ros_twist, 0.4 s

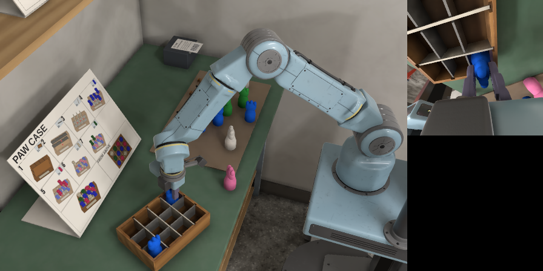R 551 257 877, 1 -1 -100, 91 -41 2, 23. Base. Camera 202 998 1866, 24 -69 -68, -94 -34 1

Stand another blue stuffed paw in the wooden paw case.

twist: {linear: {x: 0.000, y: 0.000, z: 0.001}, angular: {x: 0.00, y: 0.00, z: 0.00}}
gripper: {position: 0.038}
cmd_vel: {linear: {x: 0.000, y: 0.000}, angular: {z: 0.000}}
